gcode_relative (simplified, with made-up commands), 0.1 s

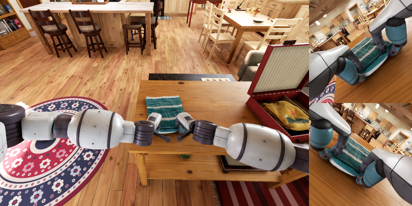R 632 -147 805, 18 5 -98, 97 17 19, 10, tips 21 42 153, 30 72 155, 6 72 155. L 630 -12 806, 19 -6 -98, -96 18 -20, 11, tips 22 -40 153, 30 -71 155, 6 -70 155. Base. Head 0 45. Camera 195 0 1449, 71 0 -71, 0 -100 0

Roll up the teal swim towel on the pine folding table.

T1 G91 G1 X3.2 Y0.0 Z0.6 A0.0 B0.2 C0.0 S36.2
T1 M100 (thumb) 0.0 -5.7 -0.2
T1 M100 (index) 0.0 6.8 0.0
T1 M100 (middle) 0.0 5.4 0.0
T2 G91 G1 X2.8 Y0.0 Z0.4 A0.0 B0.3 C0.0 S36.4
T2 M100 (thumb) 0.4 5.1 0.1
T2 M100 (index) -0.5 -6.4 0.0
T2 M100 (middle) 0.4 -6.5 0.0
